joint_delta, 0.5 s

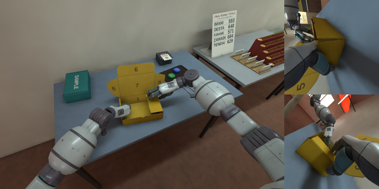R joints 42 37 -31 74 109 -71 -102, 702 -206 83, 26 45 -86, -16 89 42, 63, tips 21 17 153, 30 103 155, 6 99 154. L joints 29 25 -41 99 26 -38 -64, 700 26 30, 80 10 -59, -6 100 8, 3, tips 20 -46 152, 29 -69 153, 7 -69 153. Torso joints 550. Base. Head -10 47. Camera 130 -14 750, 67 -12 -73, -17 -98 0

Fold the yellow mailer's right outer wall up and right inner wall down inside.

R471540443638302670595495t500500500i500500500m500493500 L497502497495494519491497t496468486i499519491m500510495 B500500500
